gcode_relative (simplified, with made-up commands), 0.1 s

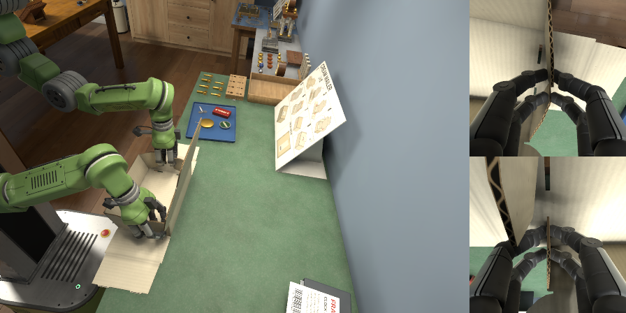R 546 -113 845, 37 -1 -93, 3 100 0, 0, tips 18 -6 147, 18 7 147, -18 7 146, -18 -7 146. L 506 127 865, 5 1 -100, -11 99 0, 0, tips 18 8 146, 18 -6 146, -18 -5 146, -18 10 146. Base. Camera 716 -443 1495, 1 71 -70, 99 10 12

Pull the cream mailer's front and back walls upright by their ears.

T1 G91 G1 X-0.5 Y0.0 Z0.3
T2 G91 G1 X2.3 Y-4.4 Z-3.9 A0.0 B-0.1 C-1.2 S0.0
